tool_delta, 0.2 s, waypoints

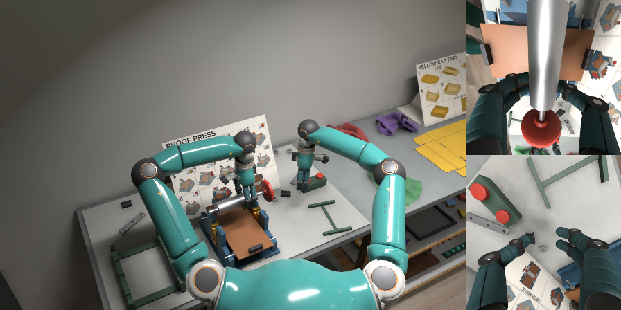R 251 1053 1152, 0 100 0, -13 0 -99, 40, tips 0 -29 146, 12 28 146, -12 28 147. L 32 996 1007, 0 100 0, -45 0 89, 38, tips 0 28 145, 12 -27 147, -12 -27 147. Base. Camera 1177, 0 63 78, 100 0 0

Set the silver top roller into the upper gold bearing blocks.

R464472532501500500499t500500500i500500500m500500500 L500485521501500500485t500471489i500523492m500523492 B500500500
